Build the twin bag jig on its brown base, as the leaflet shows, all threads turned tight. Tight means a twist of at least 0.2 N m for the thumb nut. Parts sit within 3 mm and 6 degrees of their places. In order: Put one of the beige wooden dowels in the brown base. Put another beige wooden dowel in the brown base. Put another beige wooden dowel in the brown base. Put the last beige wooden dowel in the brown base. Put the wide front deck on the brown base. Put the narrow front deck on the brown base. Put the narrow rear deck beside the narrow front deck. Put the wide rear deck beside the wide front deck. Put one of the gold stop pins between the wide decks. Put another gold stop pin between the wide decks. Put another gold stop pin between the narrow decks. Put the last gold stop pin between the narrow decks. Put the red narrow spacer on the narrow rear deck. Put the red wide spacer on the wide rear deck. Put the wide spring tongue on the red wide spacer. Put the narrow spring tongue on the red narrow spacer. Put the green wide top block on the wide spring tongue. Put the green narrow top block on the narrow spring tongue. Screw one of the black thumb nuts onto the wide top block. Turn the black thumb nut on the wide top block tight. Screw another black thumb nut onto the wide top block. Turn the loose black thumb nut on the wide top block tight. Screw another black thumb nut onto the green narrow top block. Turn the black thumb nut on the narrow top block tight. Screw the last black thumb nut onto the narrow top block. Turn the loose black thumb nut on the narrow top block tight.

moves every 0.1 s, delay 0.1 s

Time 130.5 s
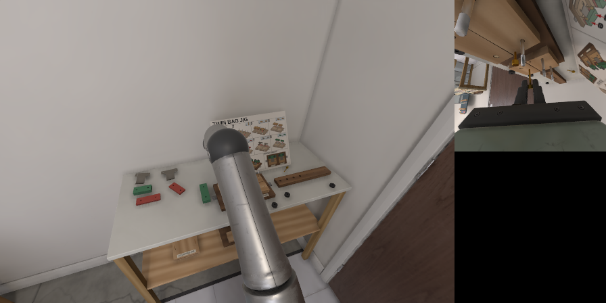C536 R526646405576563482523500597011e498563340

hold
hold
hold
R500501500
R500502500
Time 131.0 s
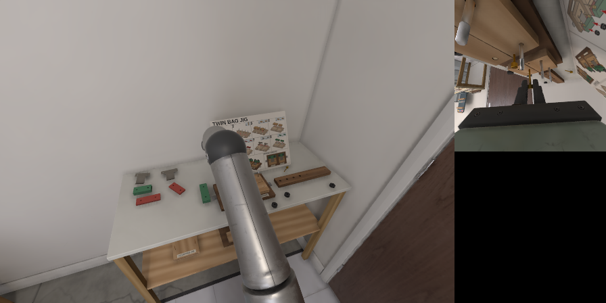C536 R526647405576563483522500598011e498563340

R500504500
R501505500500500501500
R501505500
R501504500
